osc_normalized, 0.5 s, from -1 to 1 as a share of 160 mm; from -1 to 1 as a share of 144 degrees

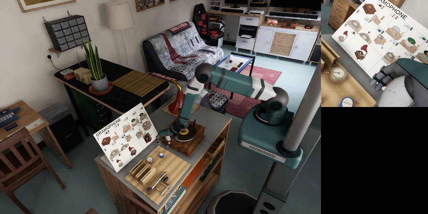R 580 216 118, 2 16 -99, 98 17 5, 45, tips 15 17 124, 24 77 125, 7 77 125. Base. Camera -8 891 1107, 52 -60 -60, -79 -61 -7

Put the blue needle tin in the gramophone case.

[0.033, 0.121, -0.308, -0.056, 0.004, 0.077, 0.00, 0.000, 0.000, 0.000, 0.000, 0.000, 0.000, 0.000, 0.000, 0.000, 0.000, 0.000, 0.000]
